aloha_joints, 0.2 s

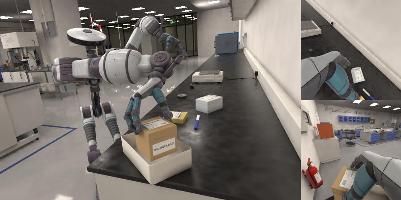R joints 134 -4 -99 47 -130 98 -39, 1030 54 1014, 56 -3 -83, 10 -99 10, 93, tips 21 1 154, 29 115 155, 6 114 155. L joints 80 145 -24 142 -81 55 -31, 457 479 1190, 76 -21 -61, 7 -92 39, 119, tips 21 13 152, 30 -130 154, 6 -130 154. Torso joints 299. Camera 1565 -160 1260, -90 35 -28, 39 92 -9
[1.393, 2.535, -0.414, 2.473, -1.405, 0.964, -0.534, 1.00, 0.021, 0.013, 0.152, 0.030, -0.130, 0.154, 0.006, -0.130, 0.154, 2.339, -0.068, -1.723, 0.816, -2.267, 1.712, -0.688, 0.78, 0.021, 0.001, 0.154, 0.029, 0.115, 0.155, 0.006, 0.114, 0.155, 0.299]

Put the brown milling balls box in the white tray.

[1.395, 2.536, -0.414, 2.474, -1.404, 0.965, -0.535, 1.00, 0.021, 0.013, 0.152, 0.030, -0.130, 0.154, 0.006, -0.130, 0.154, 2.305, -0.061, -1.715, 0.832, -2.298, 1.708, -0.666, 0.66, 0.023, 0.027, 0.154, 0.029, 0.097, 0.156, 0.006, 0.105, 0.155, 0.299]
